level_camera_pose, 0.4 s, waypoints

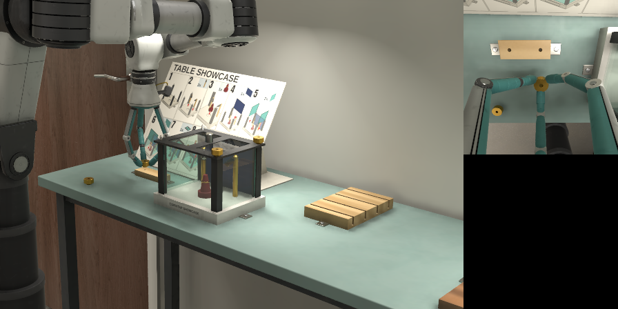R -213 574 1875, 0 100 0, 30 0 -95, 18, tips 0 -14 198, 13 8 198, -14 8 199. Base. Camera 637, 0 28 96, 100 -1 0
R447643719500600500530500405018t500500500i500500500m500500500 B500500500

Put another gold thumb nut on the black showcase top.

R457629717500600500586500449003t500517494i477488490m524485489
